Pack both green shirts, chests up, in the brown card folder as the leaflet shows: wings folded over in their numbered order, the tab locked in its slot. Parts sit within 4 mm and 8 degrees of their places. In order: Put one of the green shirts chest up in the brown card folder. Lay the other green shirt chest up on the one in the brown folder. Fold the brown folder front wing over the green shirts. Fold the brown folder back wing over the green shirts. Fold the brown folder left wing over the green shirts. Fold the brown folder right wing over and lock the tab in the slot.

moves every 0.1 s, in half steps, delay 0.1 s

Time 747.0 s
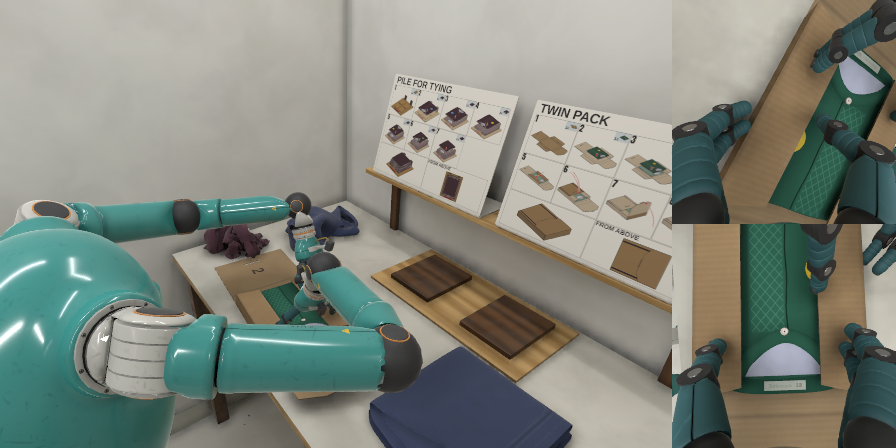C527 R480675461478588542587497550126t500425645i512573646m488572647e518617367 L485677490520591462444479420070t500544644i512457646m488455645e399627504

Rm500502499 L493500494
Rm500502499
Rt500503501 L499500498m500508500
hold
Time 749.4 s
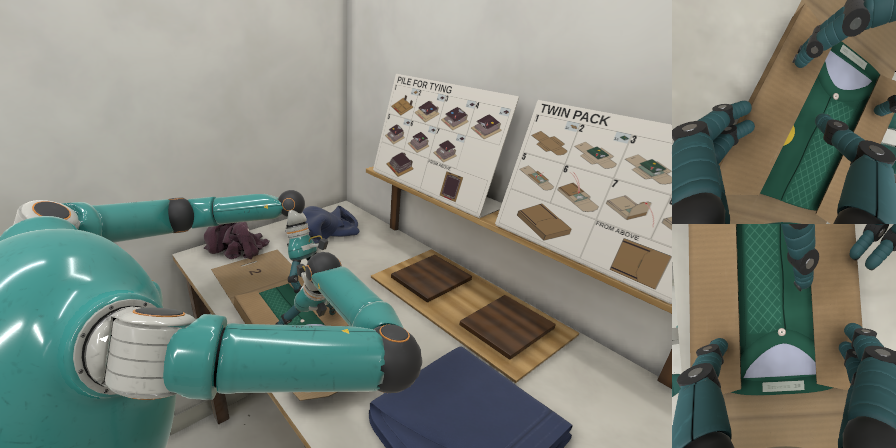C527 R480675461478588542587498550126t500427646i512573646m488572647e518617367 L481674487520591463444479420069t500544644i512457646m488459645e395627507

Rt500501500
L496510501m500496501
hold
Rt500501501
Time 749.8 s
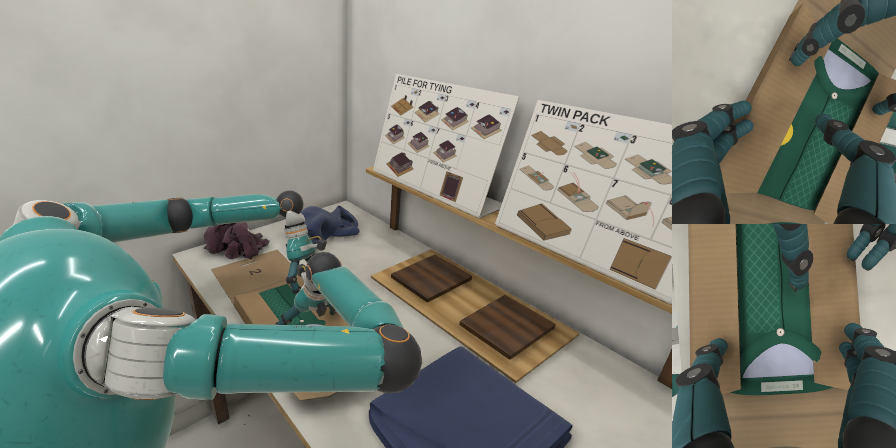C527 R480675461478588542587498550126t500426645i512573646m488572647e518617367 L481674487520591463444480420069t500544644i512457646m488457645e394628507

hold
Rt500501501 L496510501
L494512498
hold
hold
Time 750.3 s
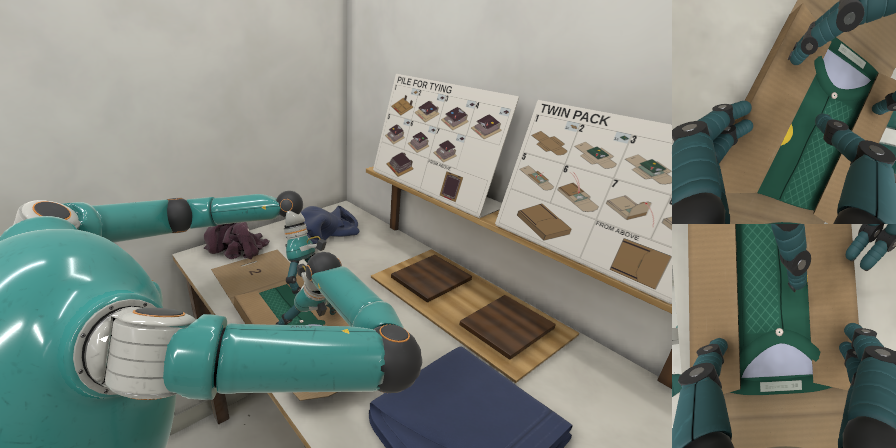C527 R481675461478588542587498550126t500426646i512573646m488572647e518617367 L480674486520591463444480420070t500544644i512457646m488457645e393628507

hold
hold
Rt500501500 L496498501
Rt500501500 L498486501
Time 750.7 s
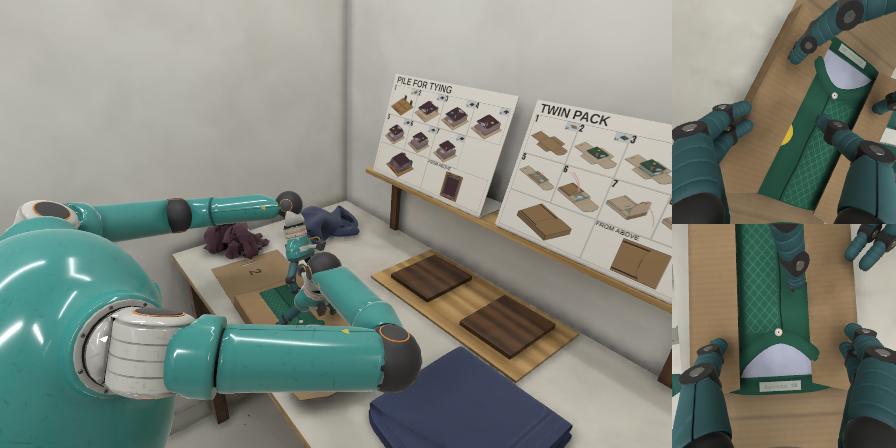C527 R480675461478588542587498550126t500426646i512573646m488572647e518617367 L480674486520591463444480420070t500544644i512457646m488457645e393628507

Rt500501500 L501470502m500497500
Rt500501501 L501458504498498501500t500503502i500498501m500498501
Rm500499500 L485452516496486501500m500500501e482490512
Rt500501501 L468454530491474502500t500502501i500498501e458498523
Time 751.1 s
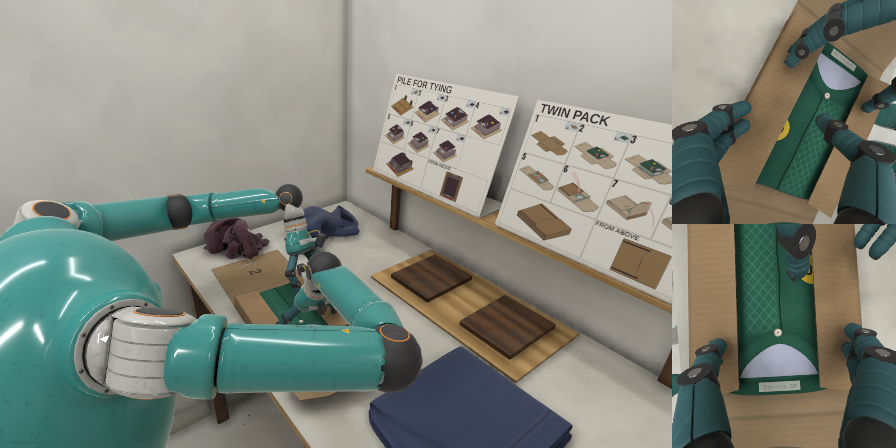C527 R481675461478588542587497550126t500425645i512573646m488574646e518617367 L480668487519591462445478419072t500544644i512456646m488453646e394625508

Rm500498501 L456464537487468502500m500502500
Rm500497501 L452476538487466502500
Rt500502500 L451482540489466501500
Rm500496501 L449488540489468503500
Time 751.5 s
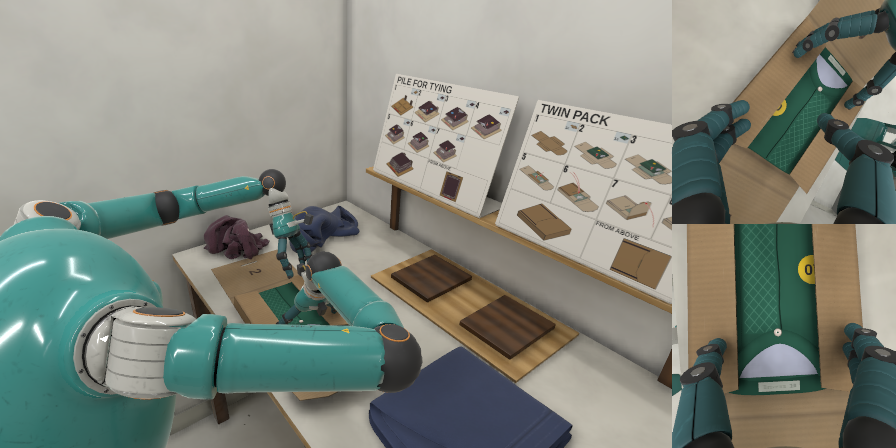C527 R481675461479588542587497550126t500425646i512573646m488575646e518616367 L472660494528588461465471411075t500546645i512454647m488454647e382625514

L447492539487468502500
Rm500495502 L445494540487468501500
L445496540489466501500
Rt500503501m500495502 L445498540489466503500
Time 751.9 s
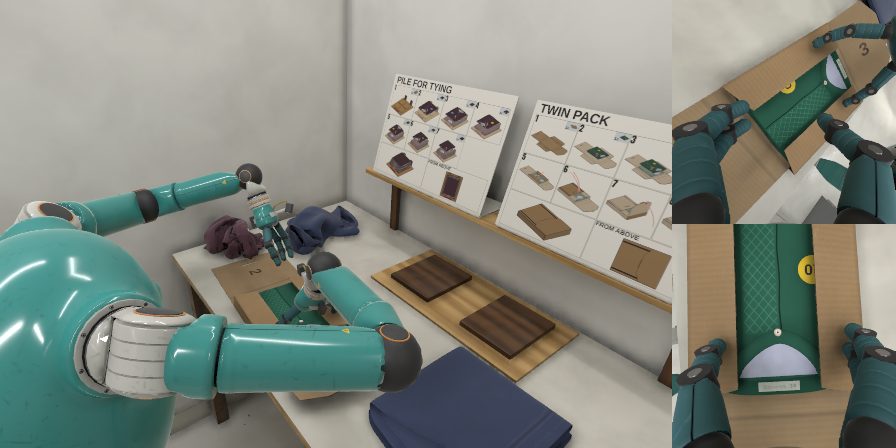C527 R481675461479588542587497550126t500425645i512573646m488575646e518616367 L460658503537585462489463408075t500546645i512454647m488455647e366626518

Rm500495502 L445502540489468503500
Rm500495502 L448502537489470501500
L467502522494482500500
Rt500503501m500495502 L490500507498494501500
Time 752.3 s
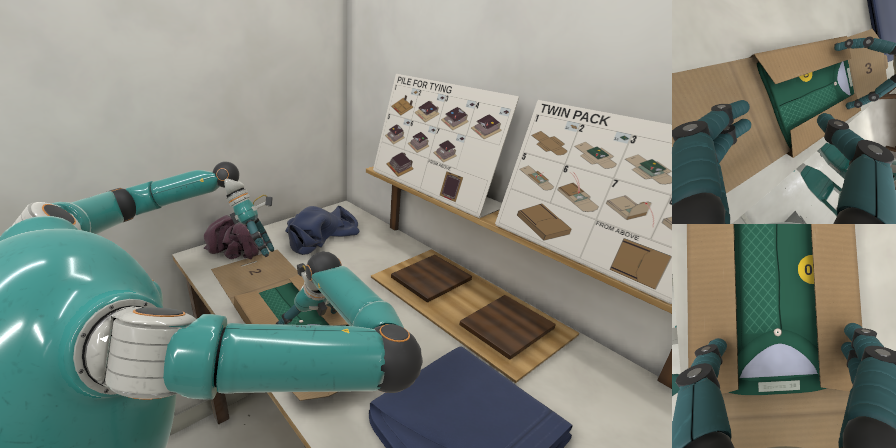C527 R481675461479588542587497550126t500426645i512573646m488574646e518616367 L448658512545582465512456411075t500546645i512454647m488455647e349626519

Rt500502502m500495502
hold
hold
hold
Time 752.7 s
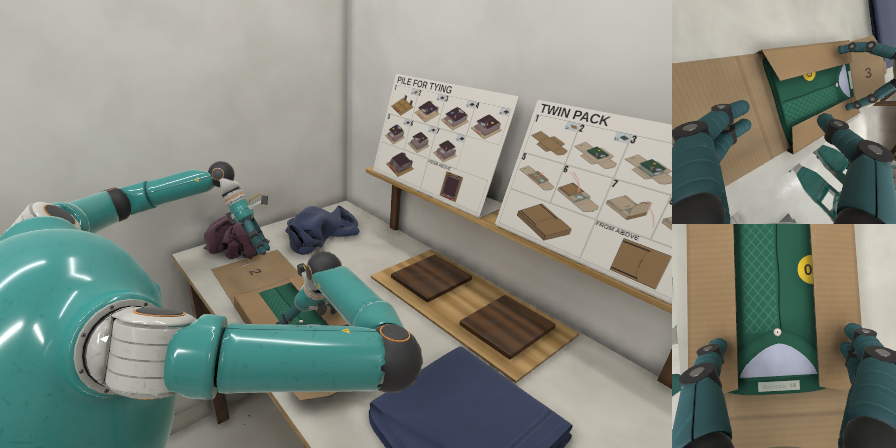C527 R481675461479588542587497550126t500426646i512573646m488572647e518616367 L447657513546582466515455412075t500546645i512454647m488455647e348625519

R498504499t500502500
Le504516495
Le512540489
Le520554483
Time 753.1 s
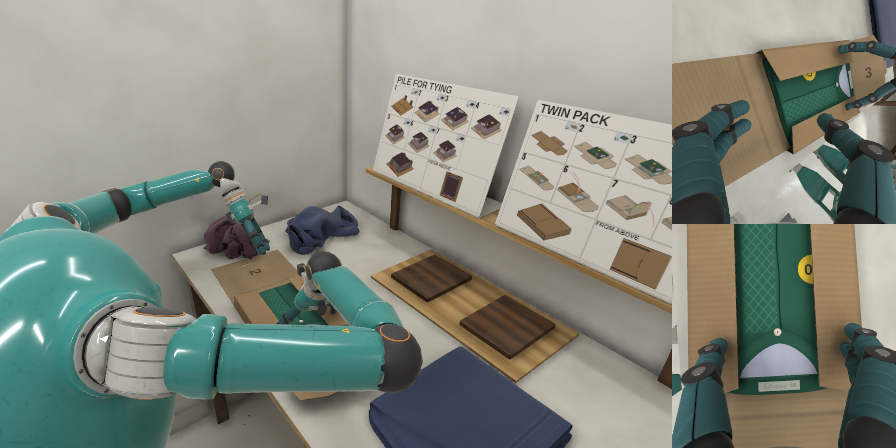C527 R481675461479588542587497550126t500426646i512573646m488573647e518616367 L447657513546582466515455412075t500546645i512454647m488455647e348627519

Rm500497501 L502502501e524556480
Rt500501500 L502500501501500498500e527552479
Le530552475
L501500502e535548473
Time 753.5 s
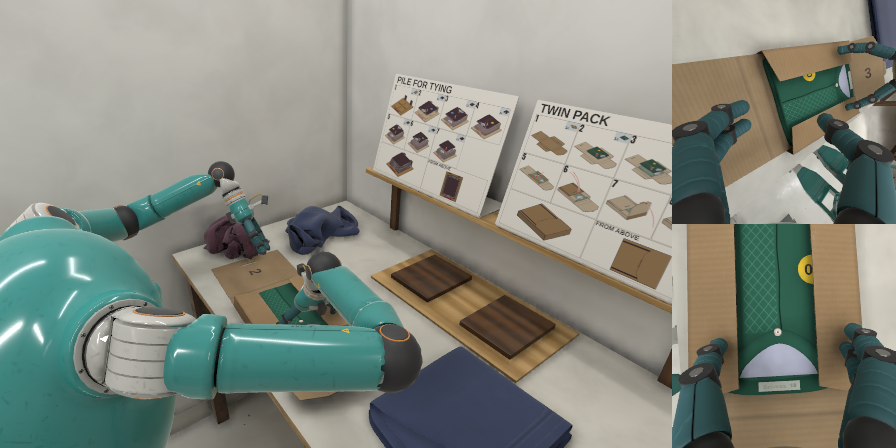C527 R481675461479588542587497550126t500426646i512573646m488572647e518616367 L447658513546582465515455412075t500546645i512454647m488455647e353638514

L499500502502500501500e529536479
Rm500498501 L500500500e515516490
hold
hold
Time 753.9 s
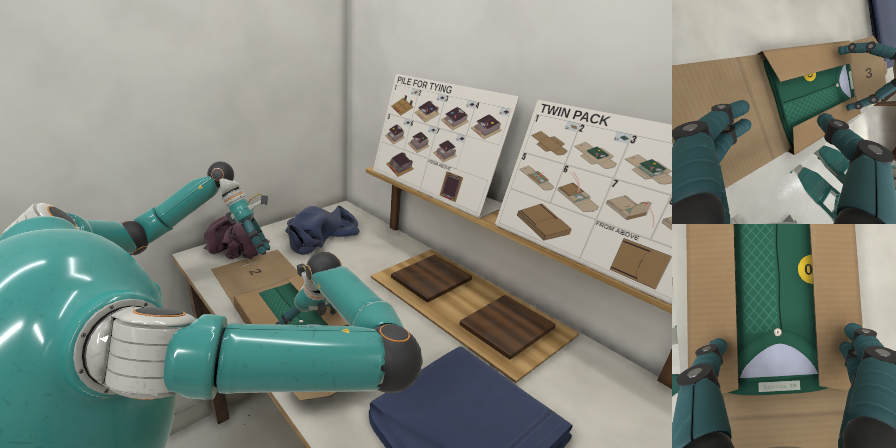C527 R481675461479588542587497550126t500426645i512573646m488572647e518616367 L447658513546582466515455412075t500546645i512454647m488455647e358646510

hold
Rt500501501 L497502503498498499500
L476502518496486501500
L453504534491474502500
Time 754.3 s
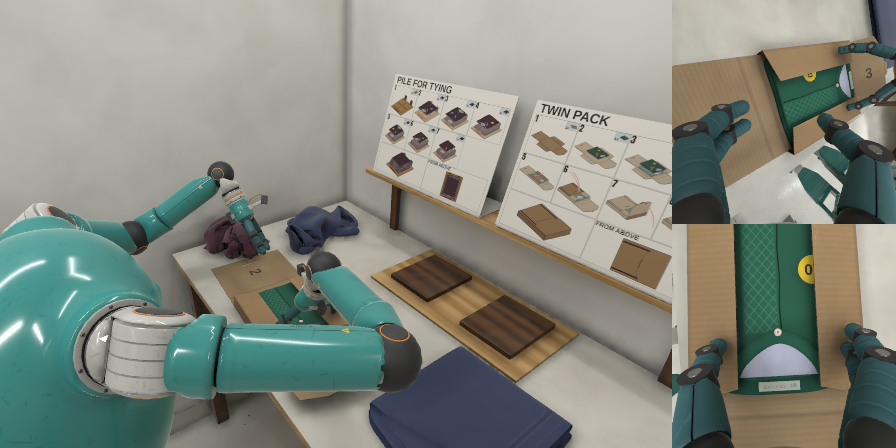C527 R481675461479588542587497550126t500426645i512573646m488573647e518616367 L447658513546582466515455412075t500546645i512454647m488455647e358646510

Rm500498500 L443506540489468501500
L441510539489466501500
L443512540489466501500e444514486
L442514542489468501500e449514483
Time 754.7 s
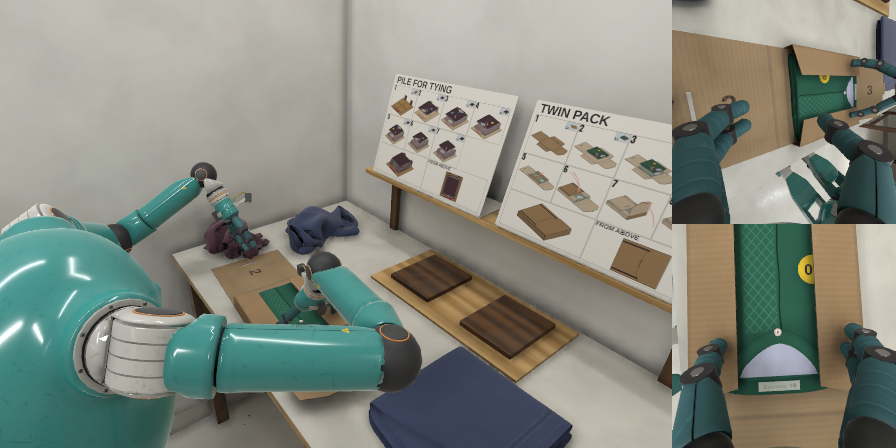C527 R481675461479588542587497550126t500426646i512573646m488573647e518616367 L437659520552580471532450420075t500546645i512454647m488455647e345648509

L442516542489468503500e447512483
Rt500501500 L442518542489466503500e447510483
Rm500497501 L442524542489466501500e448512477
L443532540489468501500e451514474
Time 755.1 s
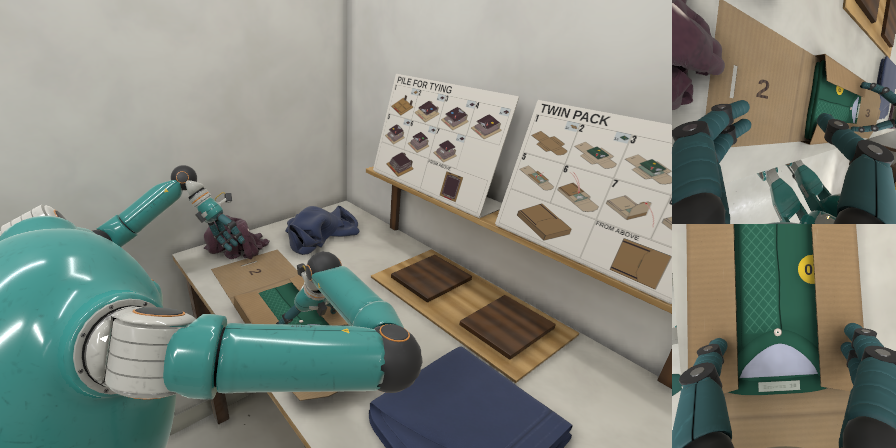C527 R481675461478588542587497550126t500426646i512573646m488573646e518616367 L424662530557579478552444435075t500546645i512454647m488455647e334651505

L446548537489470501500e456518471
Rm500497502 L453560532491474502500e465522469
L474540519496484501500
L494514507
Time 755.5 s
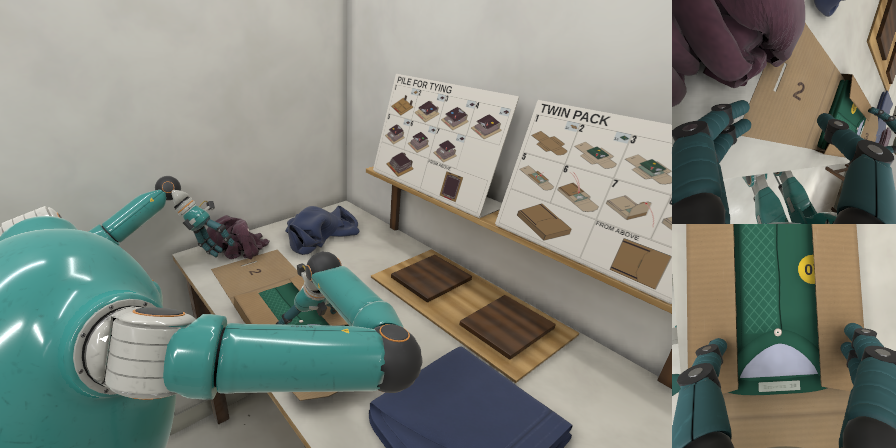C527 R481675461479588542587497550126t500426645i512573646m488573646e518616367 L411671538561578486566440454075t500546645i512454647m488455647e324655499

hold
L500500500
L500500500
Rt500502501m500497501 L500502500
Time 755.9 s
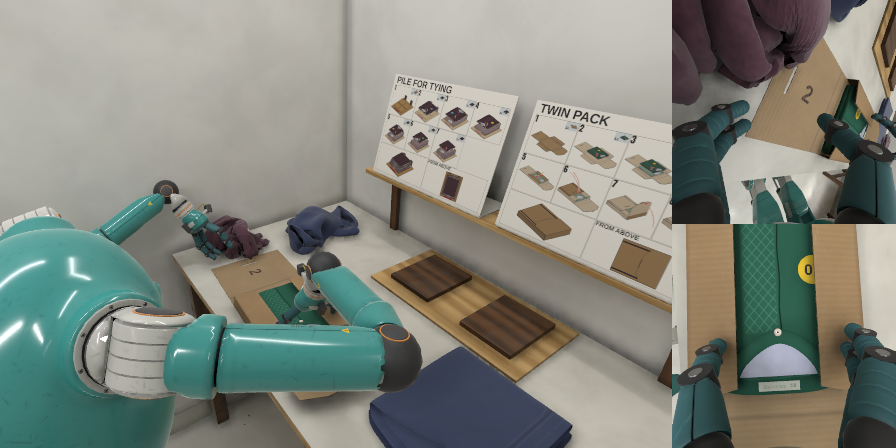C527 R481675461479588542587497550126t500425645i512573646m488573647e518616367 L409675540562578488568439458075t500546645i512454647m488455647e323655498

L501514498499500498500
L501526496498500493500
L501526496498502493500
L501518496497502495500
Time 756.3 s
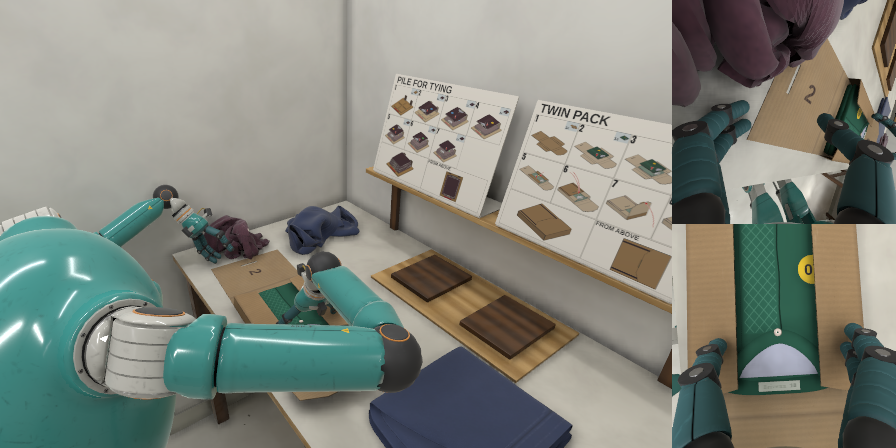C527 R481675461479588542587497550126t500426645i512573646m488573647e518616367 L409677539564576487566438458075t500546645i512454647m488455647e323657496

Rt500502501
L501504498
Rm500497500 Lm500498500
Lm500497500
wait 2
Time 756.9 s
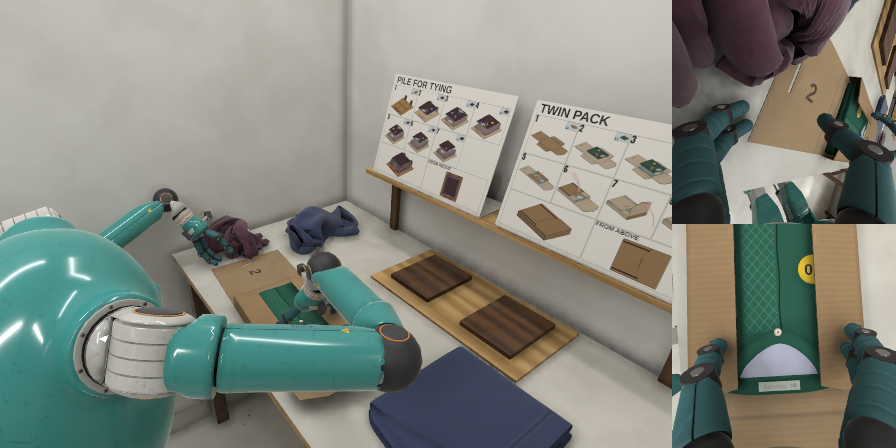C527 R481675461479588542587497550126t500426646i512573646m488573646e518616367 L409679539565575486564436458074t500546645i512454647m488457646e323658495

L504506493m500496500
L508508486498498499500m500495501
L509508482m500495501
L509506484m500494501
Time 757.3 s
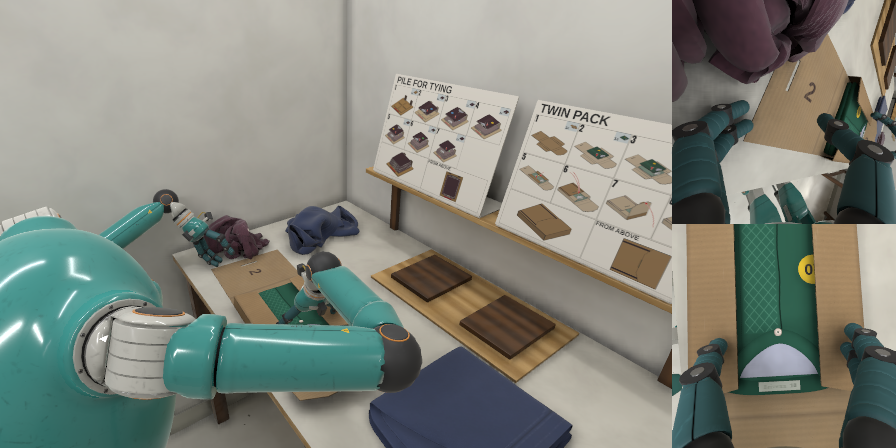C527 R481675461478588542587497550126t500426646i512573646m488573646e518616367 L410680538565574486565436459073t500546645i512454647m488457646e323659494

Rt500501500m500498501 L508500488m500494501
Rm500498502 L505492489499500504500m500495501
L505472489500500506500
L506454493501498504500e507484519
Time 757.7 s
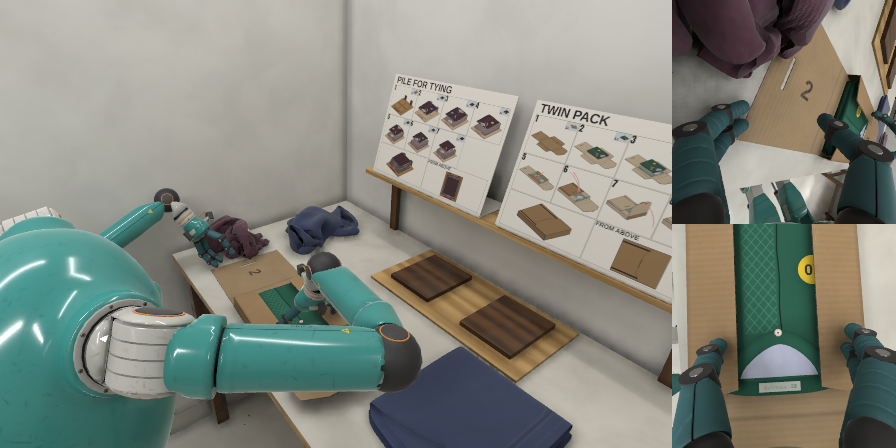C527 R481675461479588542587497550126t500426646i512573646m488573646e518616367 L411678536564576487566437459076t500546645i512454647m488452647e323658495

L505466497501498502500m500502500e509490513
L502488499499500502500m500504500
Rm500497501 Lm500505500
Lm500506500
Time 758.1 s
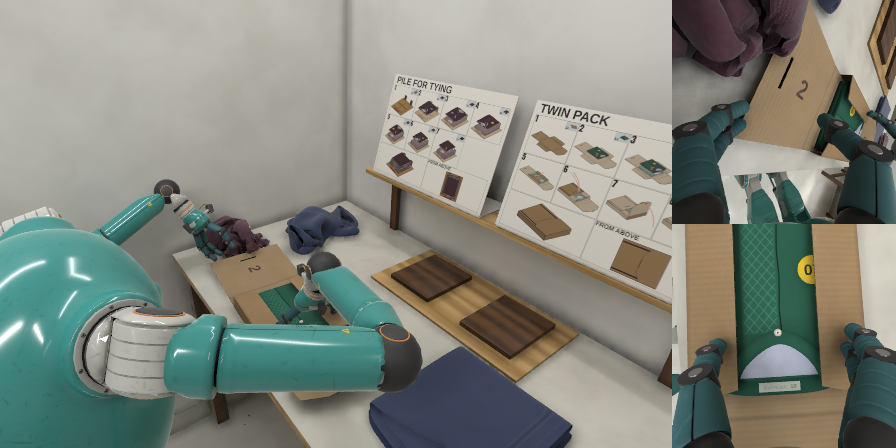C527 R481675461479588542587497550126t500426645i512573646m488573647e518616367 L412672535562578488568440458077t500546645i512454647m488449647e324656497

Lm500507500
Rt500502501 Lm500508499
hold
Lm500509499
hold
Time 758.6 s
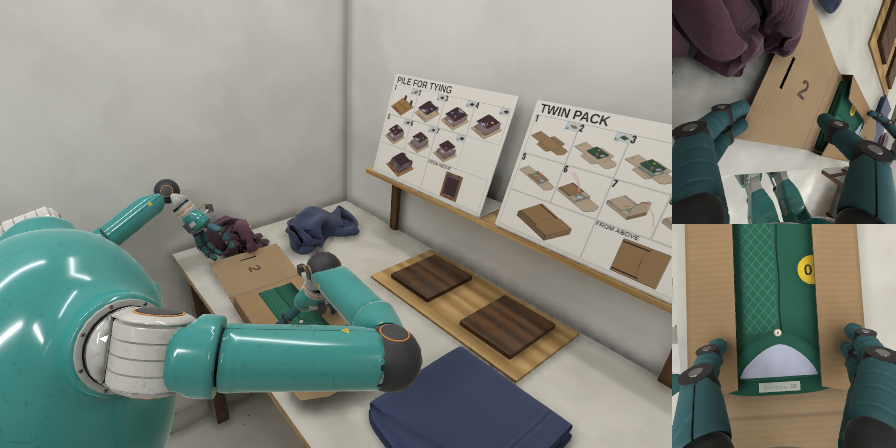C527 R481675461479588542587497550126t500426645i512573646m488573647e518616367 L412672535562578488568440458076t500546645i512454647m488451646e324656497

Rt500503501 L502498499m500509500
Rm500497500 L507470491
L512434480m500509501
L519418470m500510501
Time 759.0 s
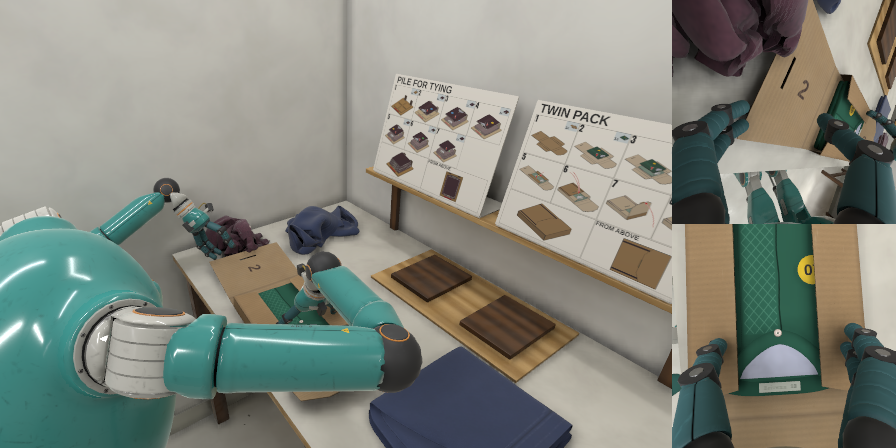C527 R481675461479588542587497550126t500426646i512573646m488573647e518616367 L412669535561578488568440458076t500546645i512454647m488452646e324655498

L520422466m500502501e520478524
L520434466m500496500e523484521
L520450468m500494500
L513468475
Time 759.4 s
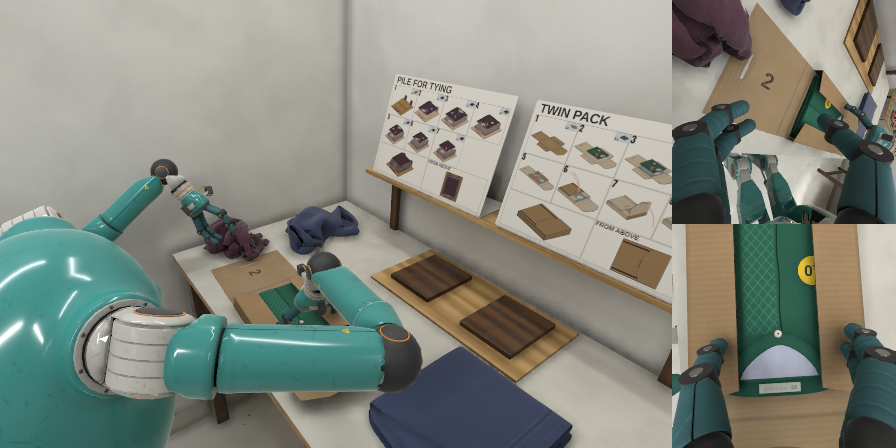C527 R481675461479588542587497550126t500426646i512573646m488573646e518616367 L416652528562578488568439459072t500546645i512454647m488459647e327650504

Rm500498502 L509482484
L505492491
hold
hold
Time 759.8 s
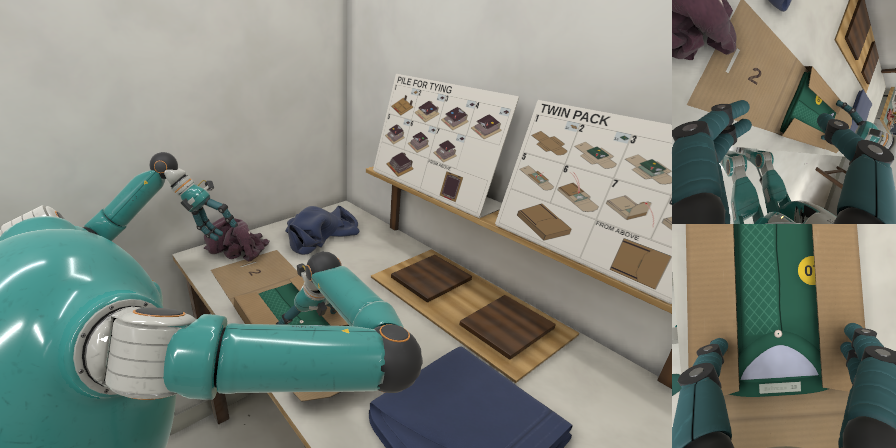C527 R481675461479588542587497550126t500427646i512573646m488573647e518616367 L418647524562578488568439459075t500546645i512454647m488455647e329648505

Rt500502501
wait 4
Rm500498500
L501502502
Rt500501501 L515510506502506509500
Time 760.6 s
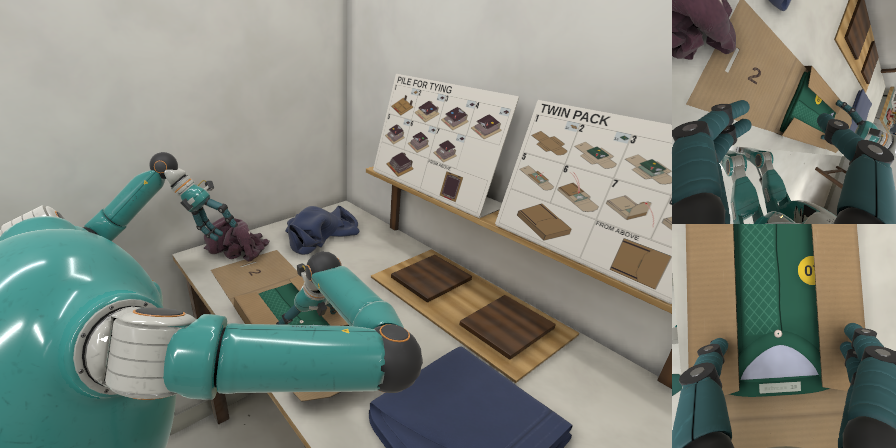C527 R481675461479588542587497550126t500427646i512573646m488573647e518616367 L418647524562578488568439459075t500546645i512454647m488455647e329648505

L534524514505512520500
Rt500501500 L547532518507516525500
Rt500501500 L549536518507516527500e557456533
Rt500501500 L546540520507516527500e558456529
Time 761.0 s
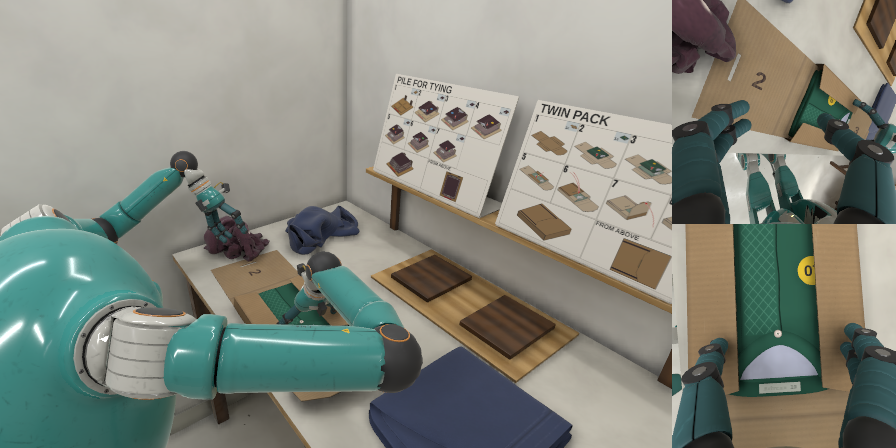C527 R481675461479588542587497550126t500427646i512573646m488573646e518616367 L425652526551585485571449451075t500546645i512454647m488455647e337644510

Rt500501500 L544542521507516527500
Rt500501500 L545554519507516527500
Rt500500499 L543560523507516527500
L535572523506514523500
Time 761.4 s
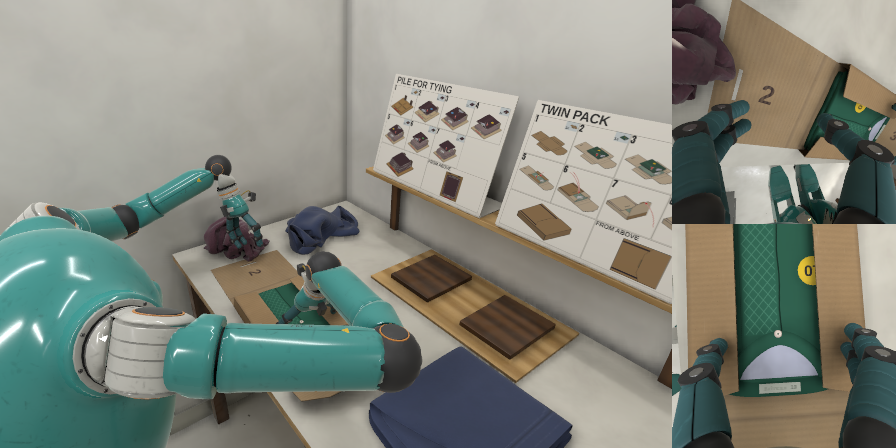C527 R481675461479588542587497550126t500426646i512573646m488573646e518616367 L435664531527595484573469439075t500546645i512454647m488455647e352636515

L526582520506510516500
Rt500501501 L512576516504506509500
L501554513
Rt500502502 L490530520
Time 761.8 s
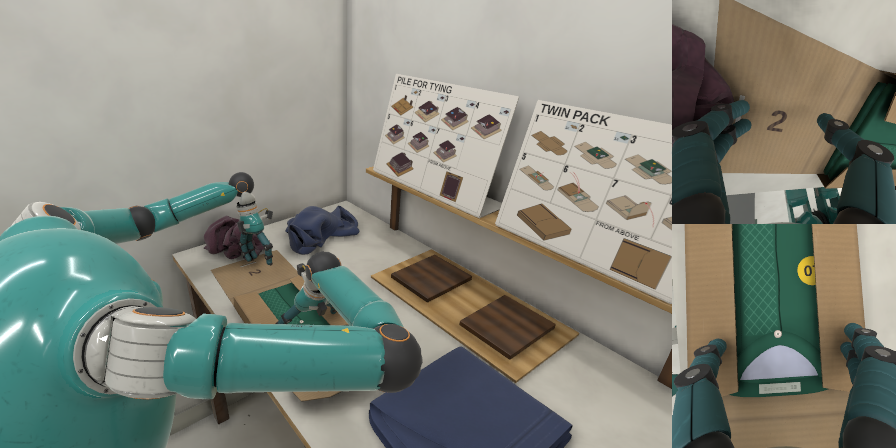C527 R481675461479588542587497550126t500426645i512573646m488573646e518616367 L439680535515598485571479433075t500546645i512454647m488455647e363637514

L482512532
Rt500503501 L478504540
L478504541
L480504540i500497500
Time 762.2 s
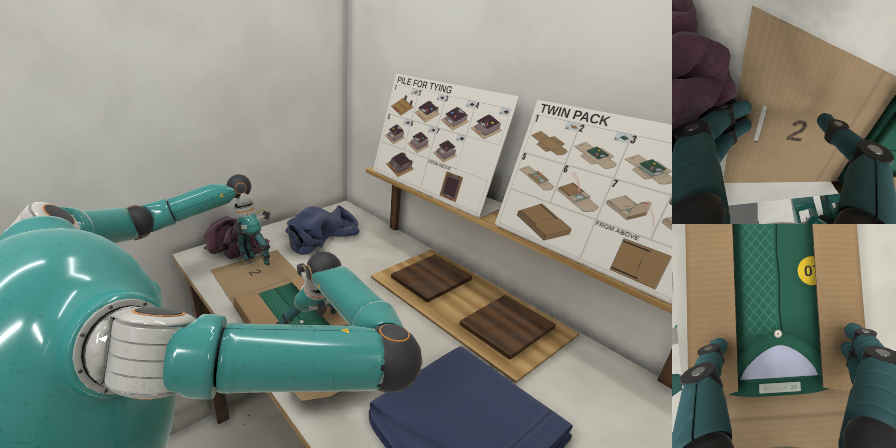C527 R481675461479588542587497550126t500426646i512573646m488573646e518616367 L435683541515598485571479433073t500546645i512457646m488455647e361637514

Rt500502501m500497502 L481504538e498498501
L482502534i500497500
L484502529i500497500
Rt500501500 L493500509m500498500
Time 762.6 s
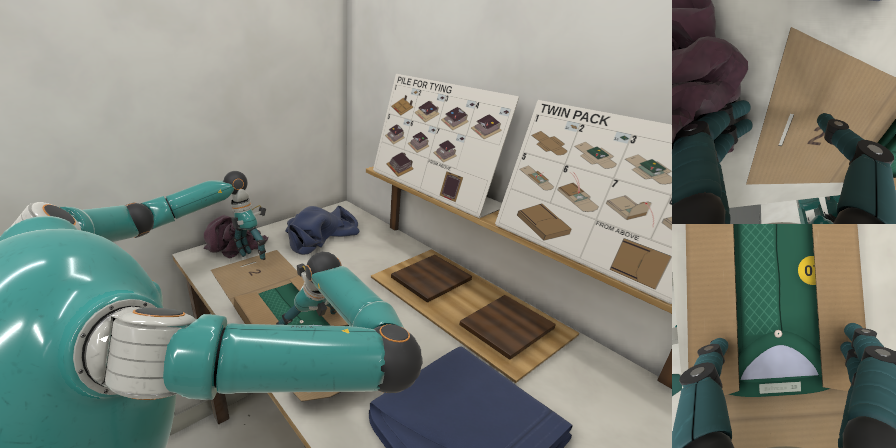C527 R481675461479588542587497550126t500427646i512573646m488573647e518616367 L431683549515598485571479433074t500546645i512455647m488456647e361635515

Rm500497501 L507496481m500498500
Rt500501500 L515482463497496495500
L515464454493490490500i500501500
Rm500497500 L508468465492490491500
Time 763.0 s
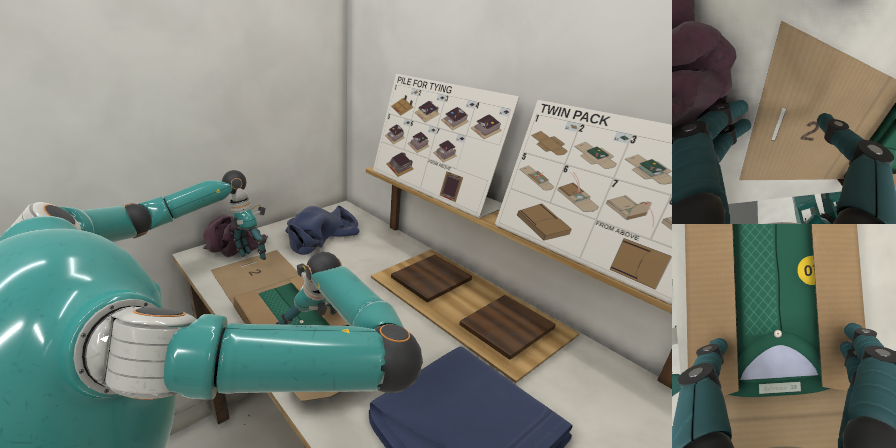C527 R481675461479588542587497550126t500426646i512573646m488573647e518616367 L432682546516597485571478434075t500546645i512453647m488454647e360636515

L502488484495496496500
hold
Rm500498501
hold
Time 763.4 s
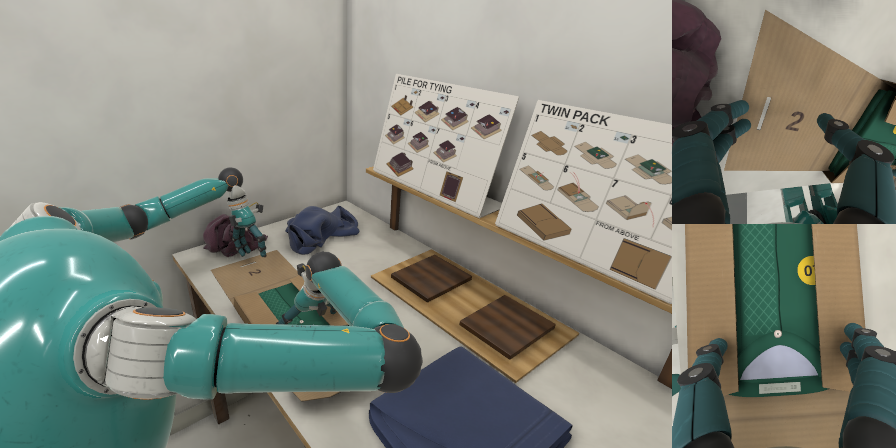C527 R481675461479588542587497550126t500426645i512573646m488573646e518616367 L434677541521596482573472438075t500546645i512454647m488454647e357636515

hold
Rt500502501
hold
Le508512494
L501500502e516526486
Le522534481
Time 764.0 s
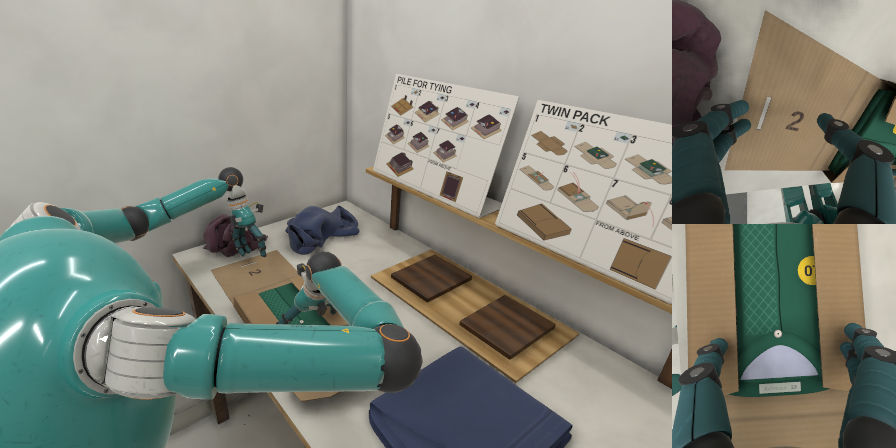C527 R481675461479588542587497550126t500426646i512573646m488573647e518616367 L434677541521596482573472438075t500546645i512454647m488454647e358637515

Le524534480
Le524530480
L499500502e519520485
Le509510492
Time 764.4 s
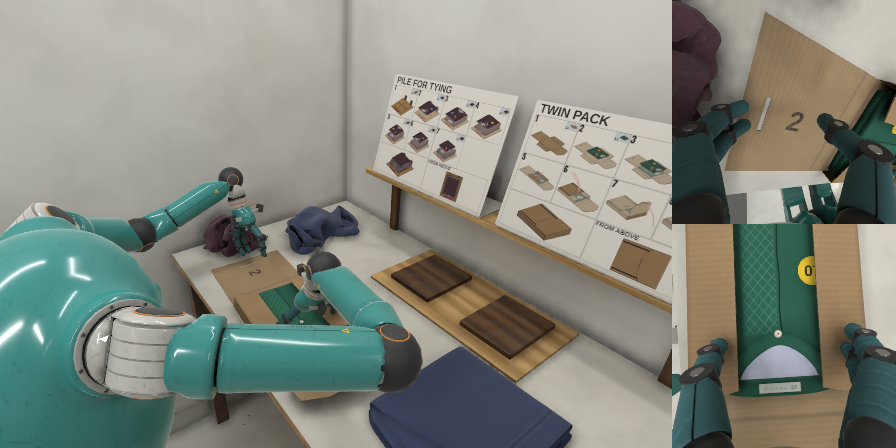C527 R481675461479588542587497550126t500426646i512573646m488573647e518616367 L434677541521596481573472438075t500546645i512454647m488454647e363644511

hold
hold
hold
L471492485499494489500e444514499
L442486471498490479500e389522495
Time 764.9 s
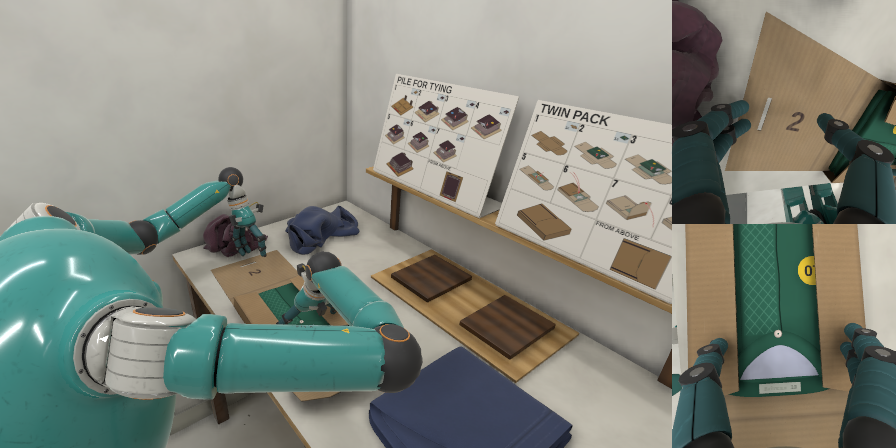C527 R481675461479588542587497550126t500426646i512573646m488573647e518616367 L434677541521596481573472438075t500546645i512454647m488454647e364645510

Rt500501501 L435488473498488472500e379520488
Rt500501500 L442490484496488472500
L446492493494488471500
L446496499494488471500
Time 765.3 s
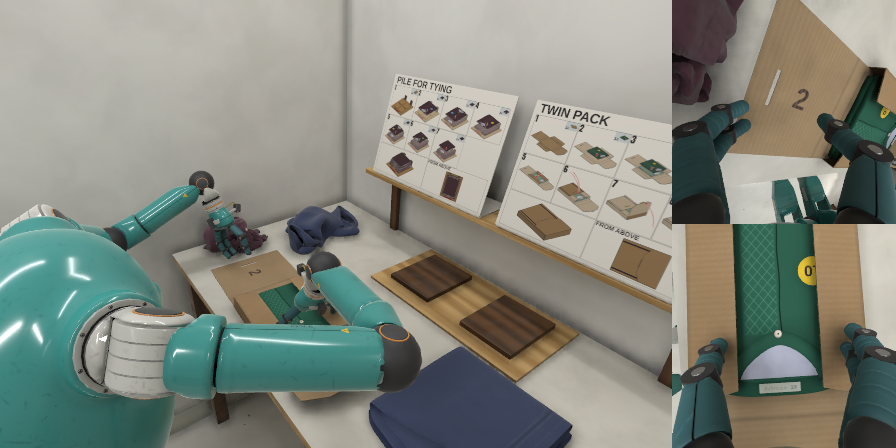C527 R481675461479588542587497550126t500426646i512573646m488573647e518616367 L421675537540590483572458445075t500546645i512454647m488454647e341650507

Rt500501500 L443504509493486473500
Rm500498501 L448510514495488476500
L468508512498494485500
Rt500501501 L491504504499498496500
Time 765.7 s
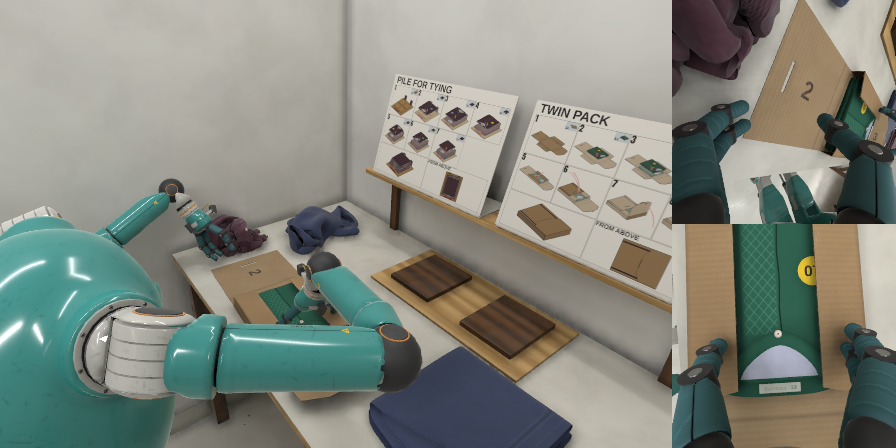C527 R481675461479588542587497550126t500426645i512573646m488573647e518616367 L411675538558580485568443453075t500546645i512454647m488454647e326657498

hold
hold
Rt500502501
Rm500498500 L499500502
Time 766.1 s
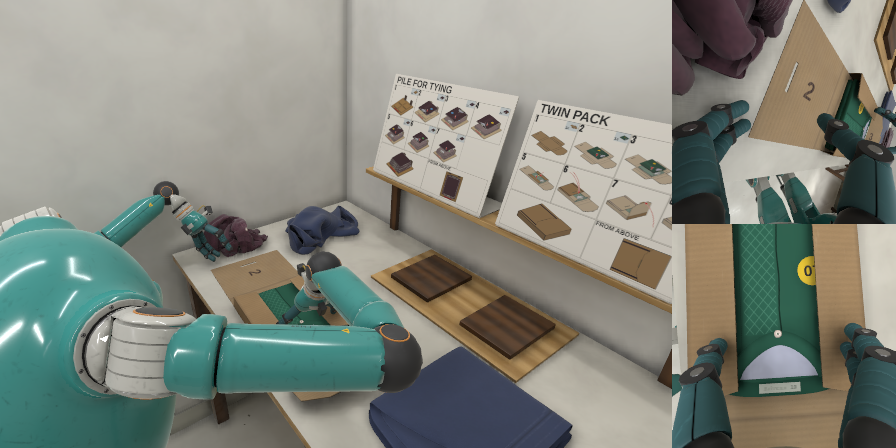C527 R481675461479588542587497550126t500426646i512573646m488573647e518616367 L409676539561578485566439455075t500546645i512454647m488454647e325657497

L500506500499500498500
Rt500501500 L502514494497500495500
L502520492497502495500
Rm500498501 L504520493497502495500
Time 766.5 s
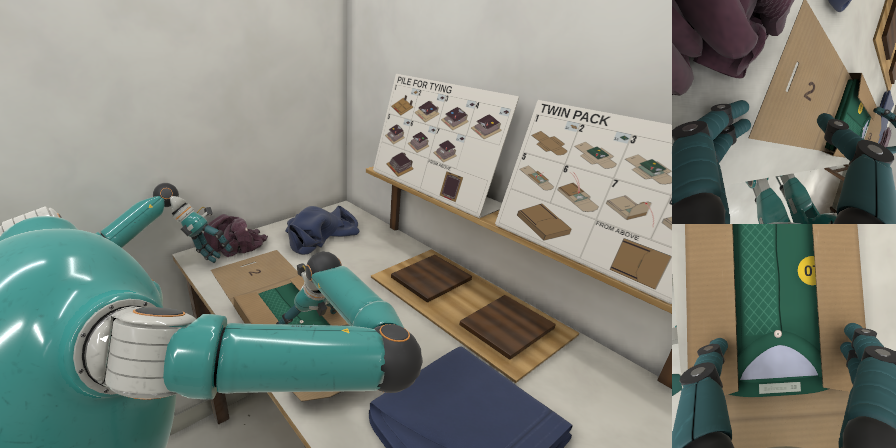C527 R481675461479588542587497550126t500426646i512573646m488573646e518616367 L409677538563576484565438456075t500546645i512454647m488454647e325658496

L504514493
Rt500501500 L505506489499500498500
L508504486
L511504484e507512491
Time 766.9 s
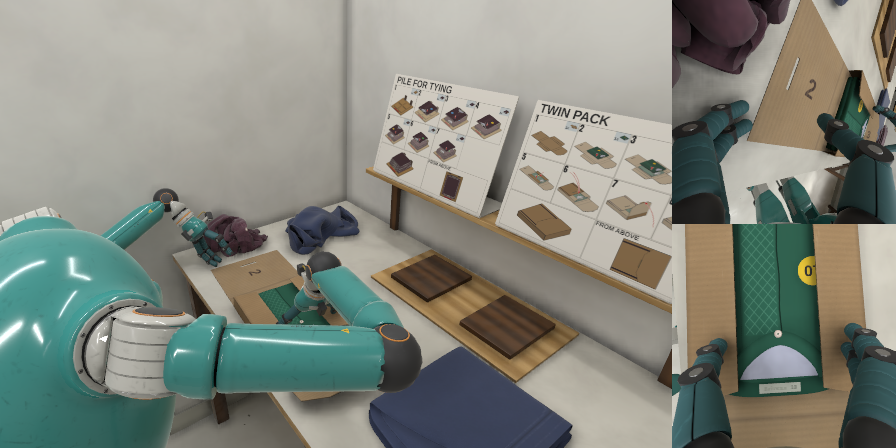C527 R481675461479588542587497550126t500426645i512573646m488573646e518616367 L410679537565574483562436456074t500546645i512454647m488456646e325660494

L508500488499500502500
Rt500501501 L507494490499500502500m500498501
Rt500502501 L507478491501500504500m500499501
L506458493502498507500
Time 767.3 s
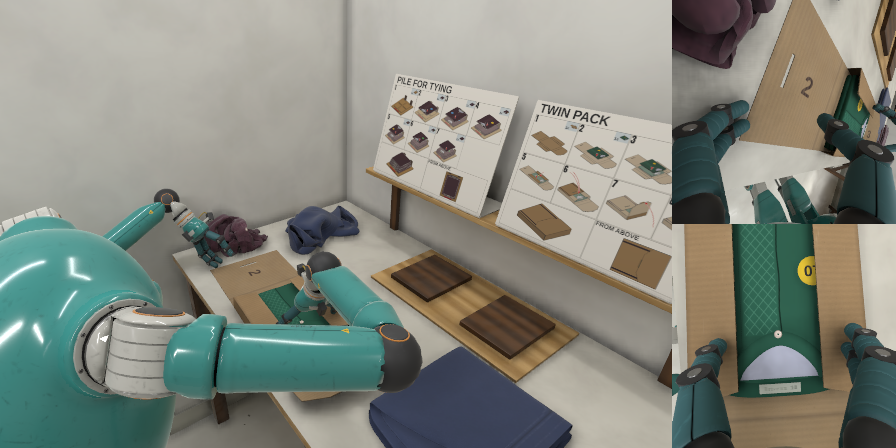C527 R481675461479588542587497550126t500426645i512573646m488573646e518616367 L411679535564575484563437455076t500546645i512454647m488452646e325661494

L507436490503498505500m500503500
L509422482m500505500e511476526
Rm500497501 L509434484m500506500e515482521
Rm500497502 L507470491m500507500
